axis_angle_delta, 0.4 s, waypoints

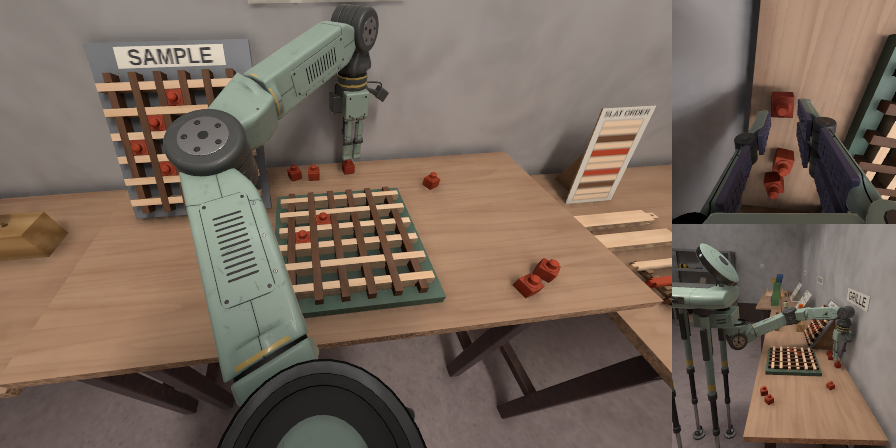R 813 -115 72, 0 0 -100, -98 -17 0, 27. Base. Head -7 47. Camera 235 -10 415, 68 -8 -73, -12 -99 0

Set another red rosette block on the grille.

position: 0.2 -0.1 -2.6; rotation: -0.19 -0.98 0.00 0.3
head: -0.1 0.0
